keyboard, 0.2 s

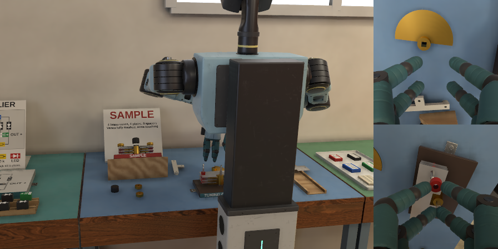R 188 538 1534, -7 100 -4, 45 0 -90, 10, tips 18 -13 130, 19 14 130, -19 7 128, -19 -6 128. L 108 596 1680, -9 100 -2, 4 -2 -100, 32, tips 19 24 131, 19 -24 131, -19 -23 131, -19 23 131. Base. Camera 666, 0 26 96, 100 -2 0

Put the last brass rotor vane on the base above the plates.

R> a9 f4 s1 x10 L> d3 f11 w9 e3
